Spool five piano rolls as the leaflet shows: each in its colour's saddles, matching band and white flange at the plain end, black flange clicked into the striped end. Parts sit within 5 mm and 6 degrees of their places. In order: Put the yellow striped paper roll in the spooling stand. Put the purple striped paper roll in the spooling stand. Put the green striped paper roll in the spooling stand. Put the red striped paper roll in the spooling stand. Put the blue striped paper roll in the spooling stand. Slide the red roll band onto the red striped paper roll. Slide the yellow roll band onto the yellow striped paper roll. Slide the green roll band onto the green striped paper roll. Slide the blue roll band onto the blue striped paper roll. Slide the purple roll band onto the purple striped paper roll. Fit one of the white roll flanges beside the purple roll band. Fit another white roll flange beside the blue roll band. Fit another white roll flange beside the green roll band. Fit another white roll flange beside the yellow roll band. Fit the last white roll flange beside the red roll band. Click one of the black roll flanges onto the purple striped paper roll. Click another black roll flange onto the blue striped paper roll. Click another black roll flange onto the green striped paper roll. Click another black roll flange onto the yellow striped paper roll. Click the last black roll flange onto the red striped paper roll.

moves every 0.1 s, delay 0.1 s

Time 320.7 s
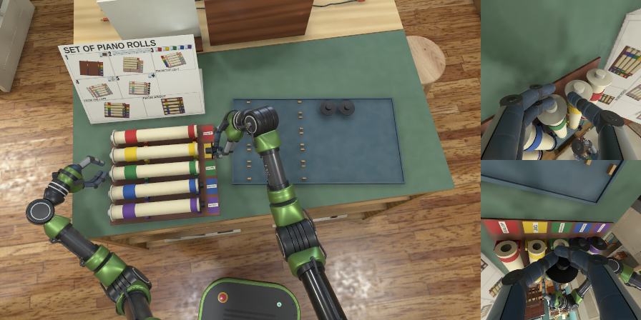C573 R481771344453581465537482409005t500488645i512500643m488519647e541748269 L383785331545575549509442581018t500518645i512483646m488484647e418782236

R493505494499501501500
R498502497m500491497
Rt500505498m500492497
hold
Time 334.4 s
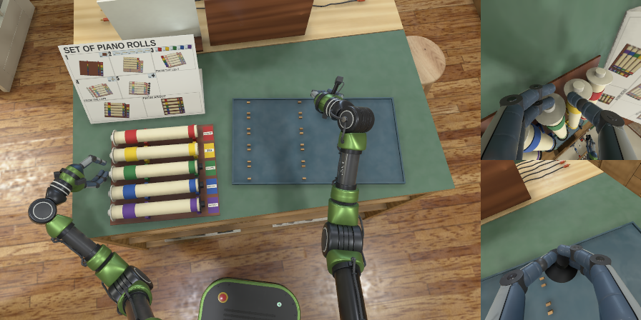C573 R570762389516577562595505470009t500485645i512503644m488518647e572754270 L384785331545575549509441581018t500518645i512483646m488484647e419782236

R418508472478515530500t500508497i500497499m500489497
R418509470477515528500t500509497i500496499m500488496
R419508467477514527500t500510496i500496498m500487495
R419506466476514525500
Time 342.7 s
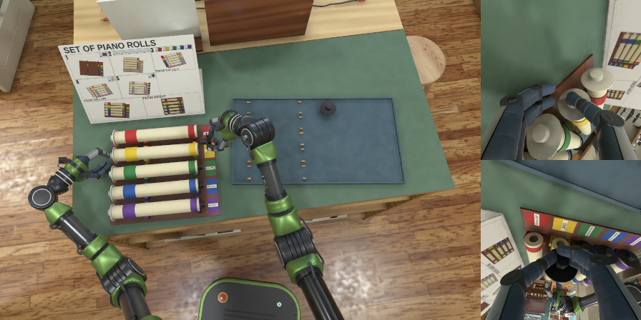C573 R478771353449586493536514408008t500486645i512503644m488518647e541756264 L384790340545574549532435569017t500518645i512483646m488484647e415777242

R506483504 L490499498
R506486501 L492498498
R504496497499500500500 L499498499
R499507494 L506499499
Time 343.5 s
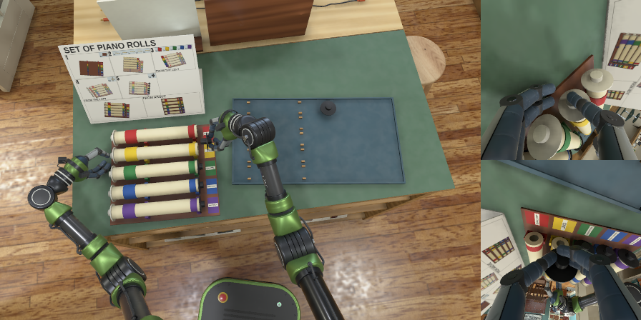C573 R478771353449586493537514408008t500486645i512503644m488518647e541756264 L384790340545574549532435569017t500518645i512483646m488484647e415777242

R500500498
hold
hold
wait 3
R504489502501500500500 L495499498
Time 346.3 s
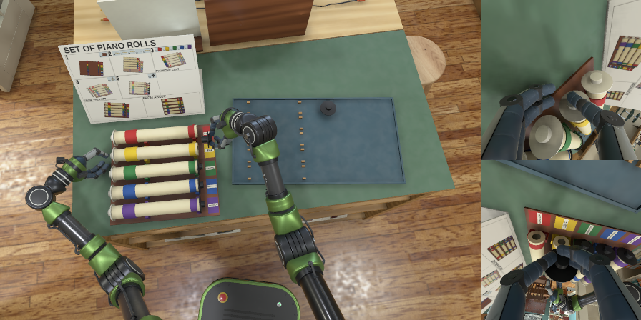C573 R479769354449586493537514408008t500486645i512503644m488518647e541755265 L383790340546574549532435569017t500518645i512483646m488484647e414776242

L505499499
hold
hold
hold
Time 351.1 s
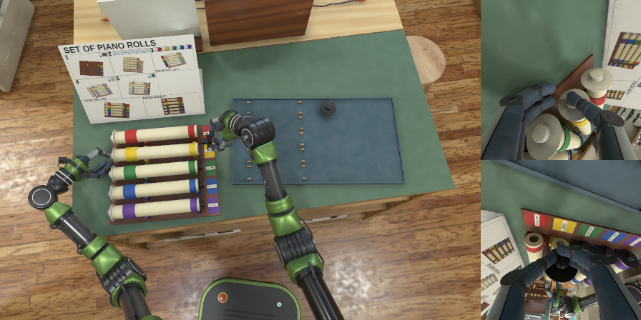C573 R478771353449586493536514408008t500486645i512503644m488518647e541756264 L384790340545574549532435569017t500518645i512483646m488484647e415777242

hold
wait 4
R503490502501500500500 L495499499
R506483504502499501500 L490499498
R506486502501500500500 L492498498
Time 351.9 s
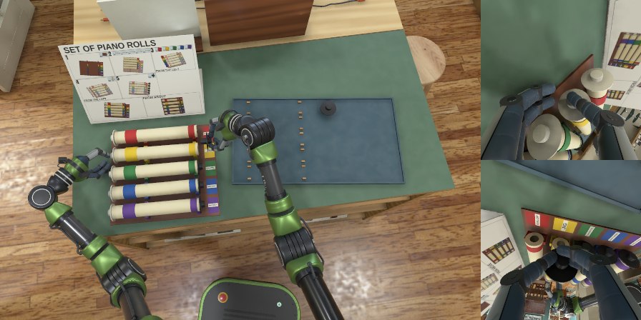C573 R479769354449586494537515408008t500486645i512503644m488518647e541755265 L383790340545574549532435569017t500518645i512483646m488484647e414777242

R504496497499500500500 L499498499
R499507494 L506499499
R496512495 L509499500
R496510496 L508499499
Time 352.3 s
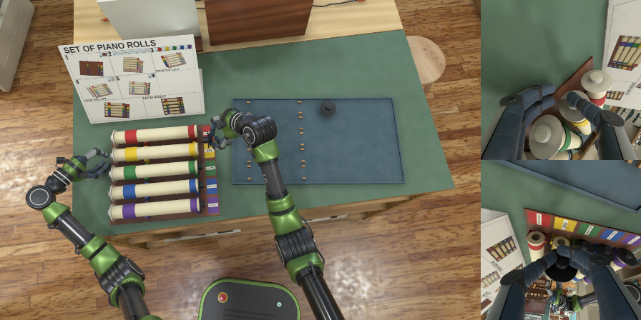C573 R479769353449586493537514408008t500486645i512503644m488518647e541755265 L383790340545574549532435569017t500518645i512483646m488484647e414776242

hold
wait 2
R501499499
hold
hold
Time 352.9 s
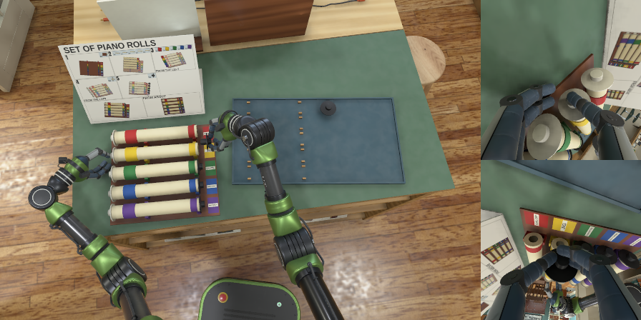C573 R478772353449586493537514408008t500486645i512503644m488518647e541756264 L384790340545574549532435569017t500518645i512483646m488484647e415777242

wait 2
R504490502502500500500 L495499499
R506483504 L490499498
R506486502 L492498498
R504496497499500500500 L499498499
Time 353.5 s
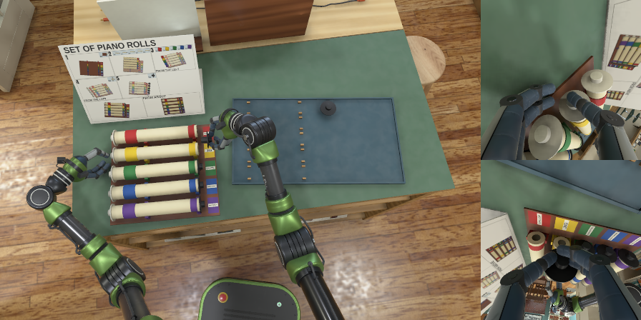C573 R479769354449586494537515408008t500486645i512503644m488518647e541755265 L382790340545574549532435569017t500518645i512483646m488484647e414777242

R499507495 L506499499500499500500
R496511496 L509499500
R496510497 L508499499
hold
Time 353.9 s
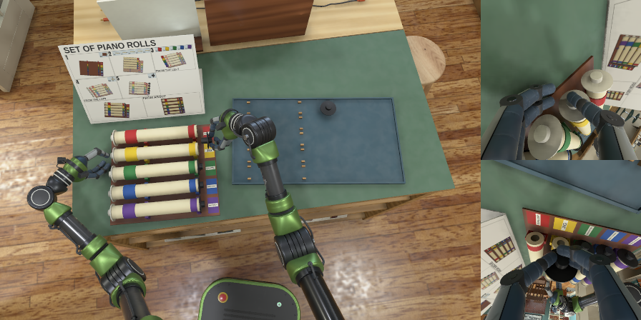C573 R479770353449586493537514408008t500486645i512503644m488518647e541755264 L384790340545574549531435570017t500518645i512483646m488484647e415777242

hold
hold
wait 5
R503490502501500500500 L495499499
R506482504502499501500 L490499498
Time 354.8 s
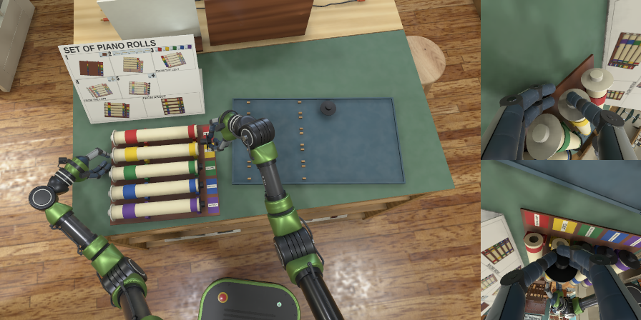C573 R478772353449586493537514408008t500486645i512503644m488518647e541756264 L384790340545574549531435570017t500518645i512483646m488484647e415777242

R506485502501500500500 L493499498
R504496497499500500500 L500498499
R500507494 L506499499
R496512495 L509499500
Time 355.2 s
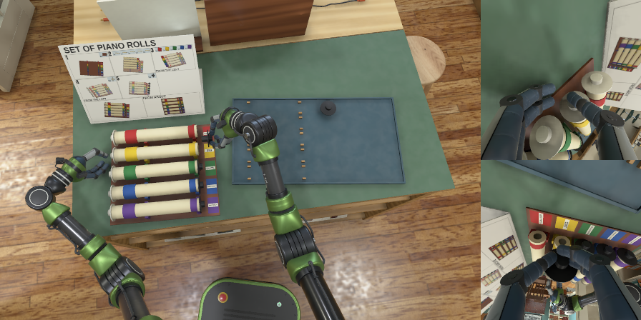C573 R479768354449586494537515408008t500486645i512503644m488518647e541755265 L382790340545574549531435570017t500518645i512483646m488484647e414776242

R496510497 L508499499
hold
hold
hold
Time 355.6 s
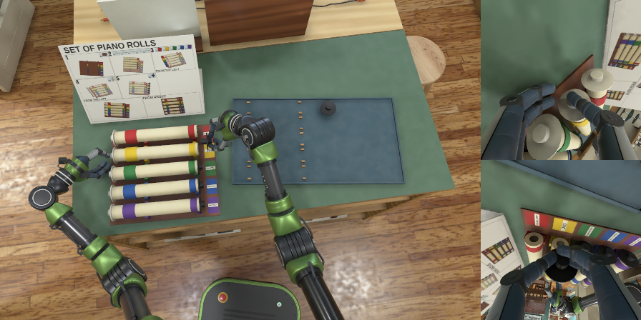C573 R478771353449586493537514408008t500486645i512503644m488518647e541756264 L384790340545574549531435570017t500518645i512483646m488484647e415777242

hold
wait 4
R504490502501500500500 L494498499
R506483504502500501500 L490498498
R506486502501500500500 L492498498500501500500
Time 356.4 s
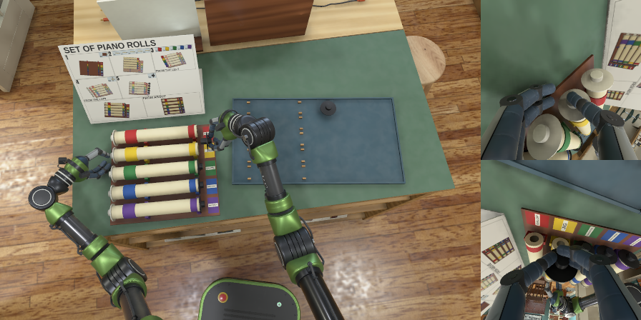C573 R479770354449586493537514408008t500486645i512503644m488518647e541756264 L384790340545574549531435570017t500518645i512483646m488484647e415777242

R504496497499500500500 L499499499
R499506494 L506499499
R496511495 L509499500
R496510496 L508499500
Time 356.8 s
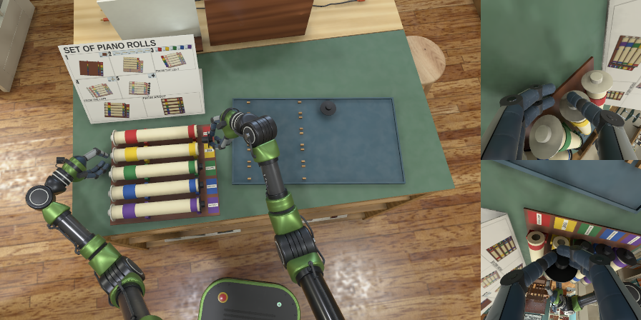C573 R479769353449586493537514408008t500486645i512503644m488518647e541755265 L383790340546574549532435569017t500518645i512483646m488484647e414776242

hold
hold
hold
hold
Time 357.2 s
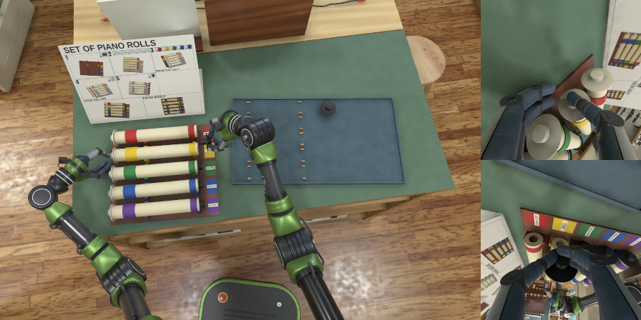C573 R478772353449586493537514408008t500486645i512503644m488518647e541756264 L384790340546574549532435569017t500518645i512483646m488484647e415777242

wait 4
R503490502502500500500 L495498498
R506483504 L490498498
R506486502 L492498498
R504496497499501500500 L499499498
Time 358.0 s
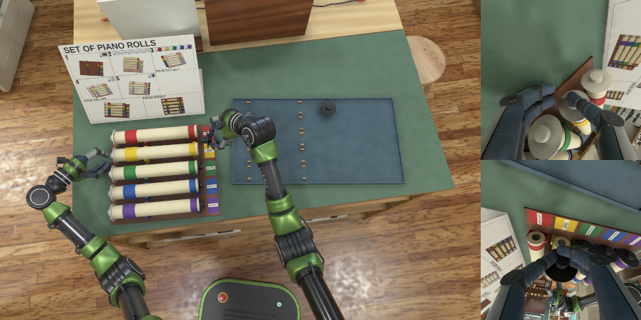C573 R479768354449586494537515408008t500486645i512503644m488518647e541755265 L382790340546574549532435569017t500518645i512483646m488484647e414776243

R500507495 L506499499
R496511496 L509499500
R496510497 L508499500
hold
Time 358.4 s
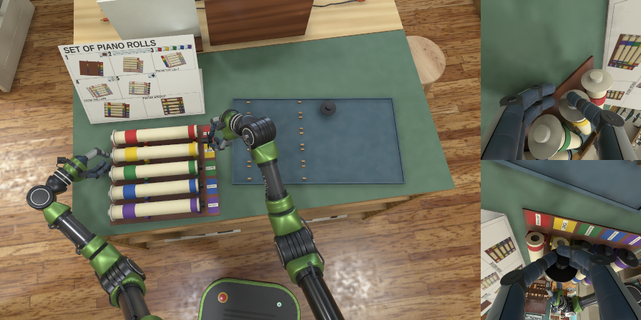C573 R479770353449586493536514408008t500486645i512503644m488518647e541756264 L384790340546574549532435569017t500518645i512483646m488484647e414777242

hold
hold
hold
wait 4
R503489502501499500500 L495498498
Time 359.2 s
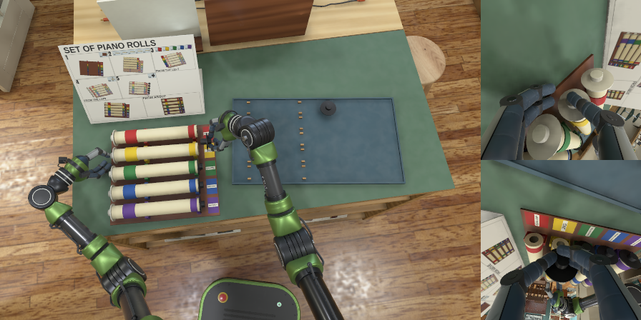C573 R478772353449586493536514408008t500486645i512503644m488518647e541756264 L384790340546574549532435569017t500518645i512483646m488484647e415777242

R505482504502499501500 L490498498
R506486501501499501500 L493498498
R505497497499500500500 L500499498
R500507495 L506499499
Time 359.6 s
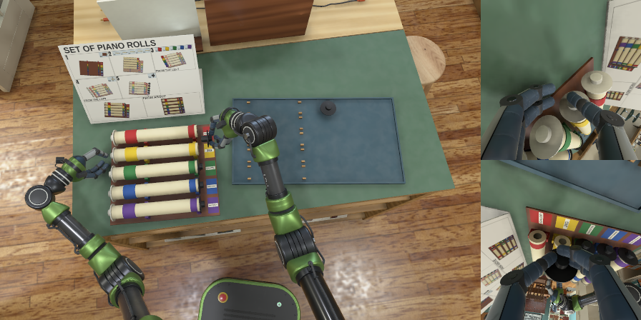C573 R479768354449586494537515408008t500486645i512503644m488518647e541755265 L382790340546574549532435569017t500518645i512483646m488484647e414776243

R497511495 L509499499
R496510497 L508499499
L505499499
hold
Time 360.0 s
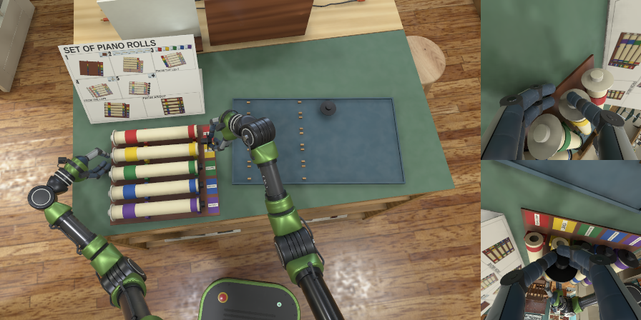C573 R478771353449586493536514408008t500486645i512503644m488518647e541756264 L384790340546574549531435569017t500518645i512483646m488484647e415777242

hold
hold
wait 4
R503489502501500500500 L495498499
R506482504502499500500 L490498498
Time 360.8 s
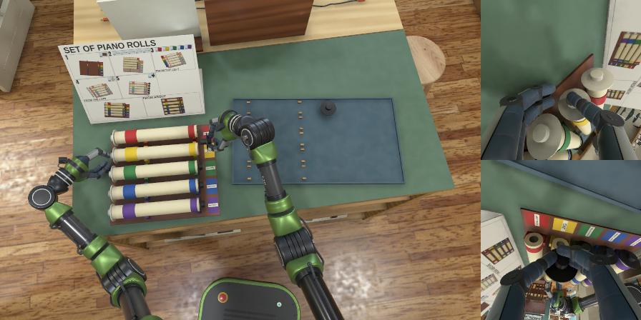C573 R478772353449586493536514408008t500486645i512503644m488518647e541756264 L384790340546574549532435569017t500518645i512483646m488484647e415777242

R506486501501500500500 L492498498
R504497497499500500500 L499499499500499500500
R500507494 L506499499
R497511495 L509499500
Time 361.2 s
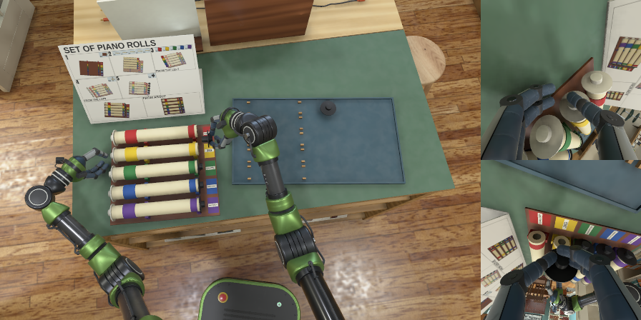C573 R479768354449586493537514408008t500486645i512503644m488518647e541755265 L382790340546574549531435569017t500518645i512483646m488484647e414776242

R496510496 L508499499
hold
hold
hold
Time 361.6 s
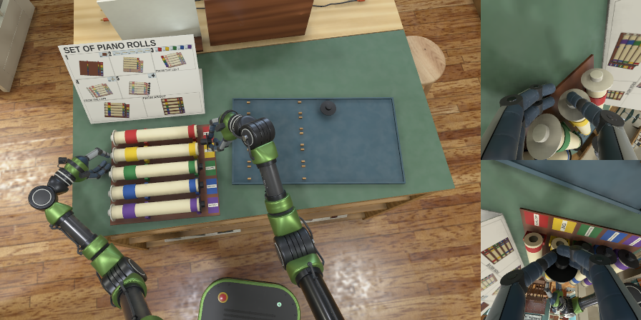C573 R478772353449586493537514408008t500486645i512503644m488518647e541756264 L384790340545574549531435570017t500518645i512483646m488484647e415777242

hold
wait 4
R504489502502500500500 L495499499
R506482505 L490499498
R506485502 L492498498
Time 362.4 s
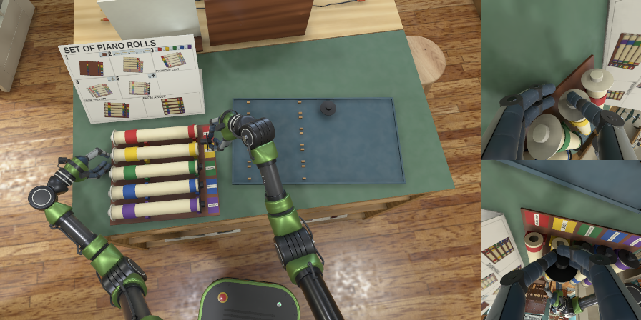C573 R479770353449586493537515408008t500486645i512503644m488518647e541756264 L384790340545574549531435570017t500518645i512483646m488484647e415777242

R504496498499500500500 L499498499
R500507495 L506499499
R497512496 L510499500
R496510497
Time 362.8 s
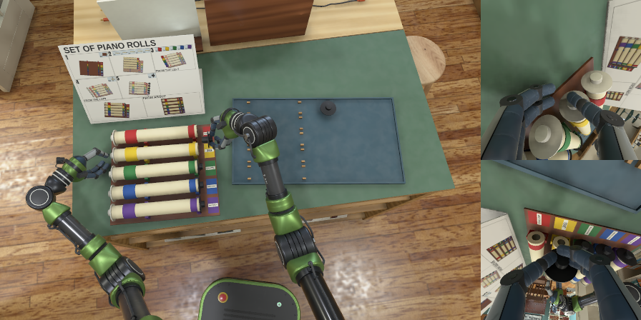C573 R479769353449586493537514408008t500486645i512503644m488518647e541755265 L383790340545574549531435570017t500518645i512483646m488484647e414776242

hold
R499502498
hold
hold
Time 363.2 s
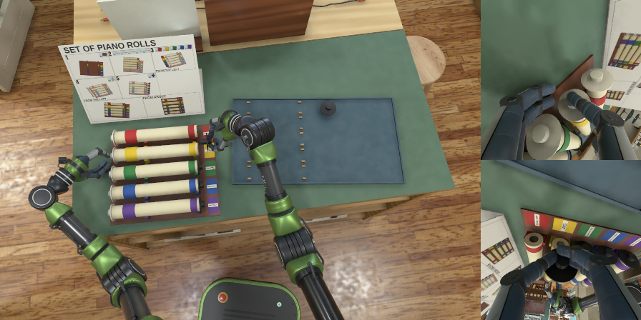C573 R478772353449586493537514408008t500486645i512503644m488518647e541756264 L384790340545574549531435570017t500518645i512483646m488484647e415777242

hold
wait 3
R504489502501500501500 L495499498
R506482504502500501500 L490498498
R506485502501500500500 L493498498
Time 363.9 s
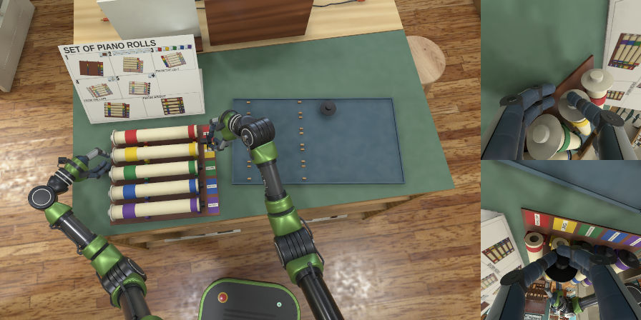C573 R479769354449586494536515408008t500486645i512503644m488518647e541755265 L383790340545574549531435570017t500518645i512483646m488484647e414777242

R504496497499500500500 L500498498
R500507495 L506499499
R497512495 L509499500
R496510497 L508499500
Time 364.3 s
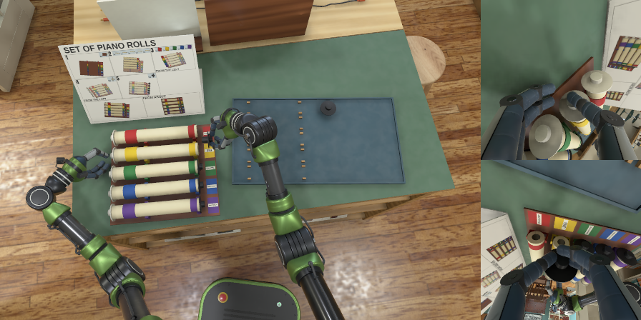C573 R479769353449586493536514408008t500486645i512503644m488518647e541755265 L383790340545574549531435570017t500518645i512483646m488484647e414777242

hold
hold
hold
hold
hold
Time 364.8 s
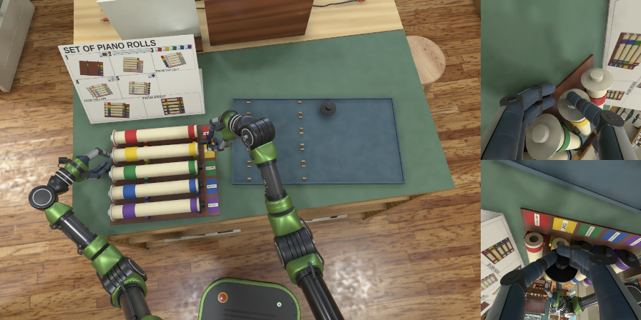C573 R478771353449586493537514408008t500486645i512503644m488518647e541756264 L384790340545574549531435570017t500518645i512483646m488484647e415777242

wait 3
R504490502501500500500 L494499498
R506483504502500500500 L490499498
R506486502501500500500 L492498498501501500500
R504496497499500500500 L500498499
R500506494 L506499499
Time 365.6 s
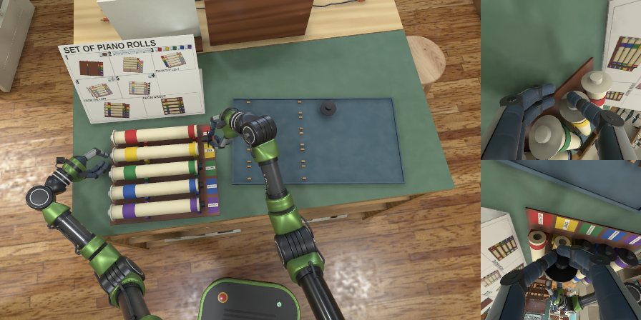C573 R479768354449586494536515408008t500486645i512503644m488518647e541755265 L382790340545574549531435569017t500518645i512483646m488484647e414776242

R496511495 L509499500
R496510496 L508499499
hold
hold
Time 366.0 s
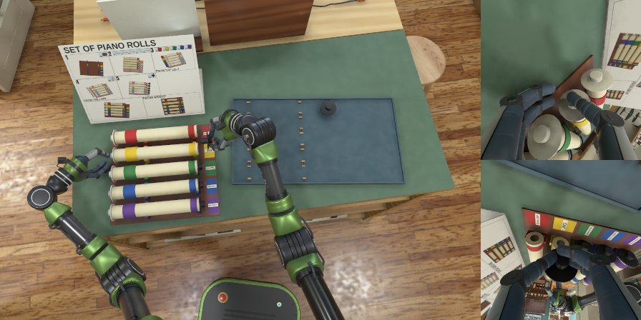C573 R478771353449586493537514408008t500486645i512503644m488518647e541756264 L384790340546574549532435569017t500518645i512483646m488484647e415777242

hold
hold
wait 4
R503490502501500500500 L495498499
R506483504502500500500 L490498498
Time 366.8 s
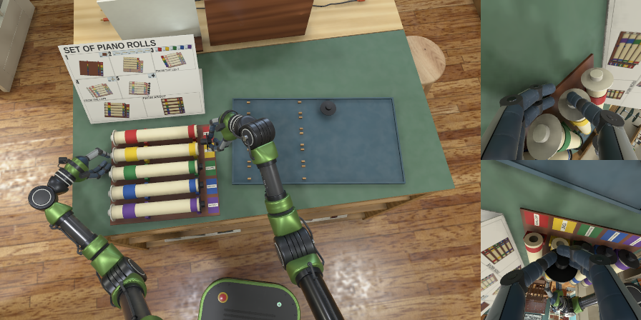C573 R478771353449586493537514408008t500486645i512503644m488518647e541756264 L384790340546574549532435569017t500518645i512483646m488484647e415777242

R506486502 L492498498
R504496497499500500500 L499499499
R500507495 L506499499
R496512496 L509499500
